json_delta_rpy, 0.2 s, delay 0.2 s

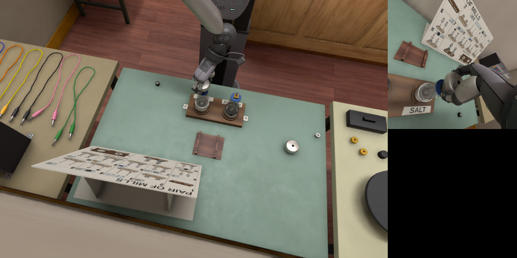R 445 -24 178, 0 0 -100, 84 -54 0, 35, tips 13 18 103, 20 65 105, 5 66 104, -8 31 50. Base. Camera 938 32 897, -40 -7 -91, -21 98 2

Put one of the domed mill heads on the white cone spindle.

{"arm": {"position": {"x": 0.4, "y": 0.0, "z": -1.7}, "rotation": {"roll": -0.4, "pitch": 0.0, "yaw": -7.5}, "grip": 0.25, "ring": {"ring_x": 0.0, "ring_y": 0.1, "ring_z": 1.0}}}
